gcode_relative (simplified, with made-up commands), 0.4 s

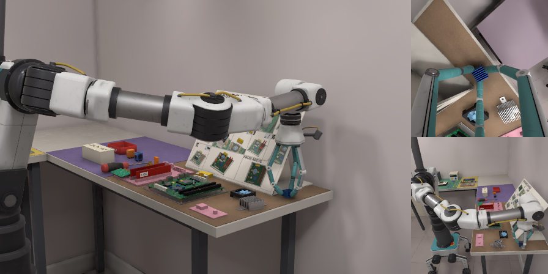R 677 -449 19, 0 0 -100, -95 -31 0, 26, tips 0 -20 198, 16 9 198, -17 11 199. Base. Camera -540 -1380 510, 67 71 -21, 73 -69 0

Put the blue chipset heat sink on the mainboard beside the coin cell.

G91 G1 X-2.0 Y1.9 Z59.1 A0.0 B0.0 C0.0 S11.9
M100 (middle) 0.7 -1.0 -0.2
